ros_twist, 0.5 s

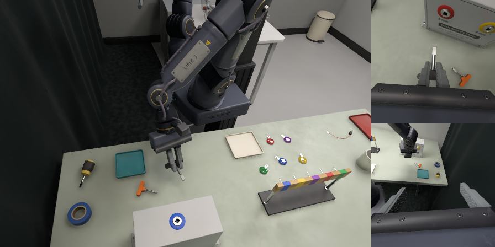R 335 -45 399, 32 82 -48, 93 -17 33, 110. L 308 470 109, -6 50 -86, 99 13 1, 11. Camera 440 788 686, -28 -61 -74, -93 35 6

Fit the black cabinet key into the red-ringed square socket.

right_twist: {linear: {x: 0.000, y: 0.000, z: 0.000}, angular: {x: 0.00, y: 0.00, z: 0.00}}
right_gripper: {position: 0.110}
left_twist: {linear: {x: -0.010, y: 0.102, z: 0.010}, angular: {x: 0.01, y: 0.01, z: -0.45}}
left_gripper: {position: 0.000}
